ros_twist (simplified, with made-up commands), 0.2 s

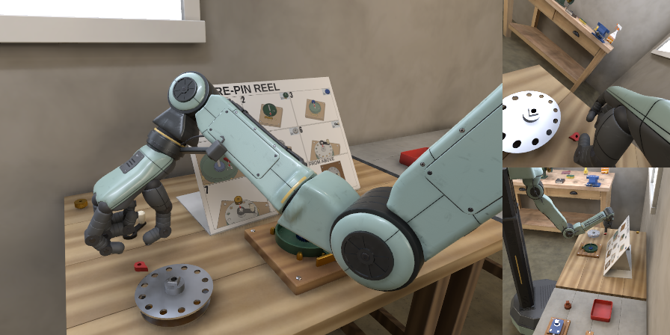R 632 128 41, 1 2 -100, 31 95 2, 15, tips 22 32 129, 23 80 130, 8 53 89, -13 48 79. Base. Camera 198 364 365, 58 -72 -37, -77 -63 1

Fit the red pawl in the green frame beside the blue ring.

twist: {linear: {x: -0.001, y: -0.001, z: -0.015}, angular: {x: -0.04, y: -0.01, z: 1.17}}
gripper: {position: 0.015}
thumb: {thumb_x: 0.000, thumb_y: 0.000, thumb_z: 0.000}
index: {index_x: 0.000, index_y: 0.000, index_z: 0.000}
middle: {middle_x: 0.000, middle_y: 0.000, middle_z: 0.000}
ring: {ring_x: 0.000, ring_y: 0.000, ring_z: 0.000}
cmd_vel: {linear: {x: 0.000, y: 0.000}, angular: {z: 0.00}}
